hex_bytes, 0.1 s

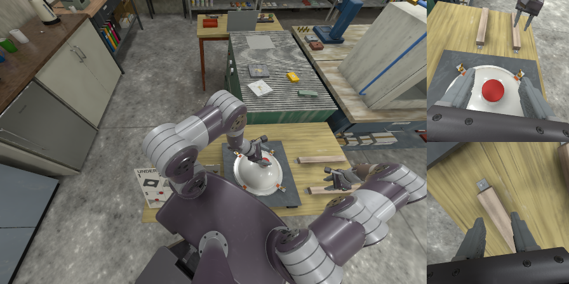R 645 819 190, -1 100 0, 27 0 96, 42. L 272 670 297, 81 59 -3, -4 0 -100, 72. Base. Head 34 60. Camera 946, 0 87 50, 100 0 0

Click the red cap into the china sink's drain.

8008008008008008008D88108017E88008008003CF800800800800800
